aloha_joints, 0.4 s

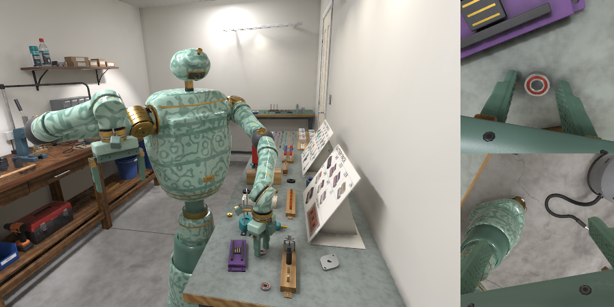R joints 144 86 -122 121 149 -130 83, 328 -413 325, 0 0 -100, 0 -100 0, 110. L joints 77 -12 -111 38 116 -78 87, 513 -42 16, -1 -2 -100, -22 97 -1, 45. Torso joints 415. Base. Camera 1080 -610 613, -75 59 -29, 63 78 -4
[1.346, -0.202, -1.936, 0.667, 2.025, -1.358, 1.514, 0.41, 2.506, 1.507, -2.124, 2.116, 2.609, -2.277, 1.446, 1.00, 0.415, 0.000, 0.000, 0.000]

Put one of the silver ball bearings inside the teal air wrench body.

[1.344, -0.203, -1.936, 0.665, 2.024, -1.358, 1.513, 0.00, 2.505, 1.507, -2.124, 2.116, 2.609, -2.277, 1.446, 1.00, 0.415, 0.000, 0.000, 0.000]
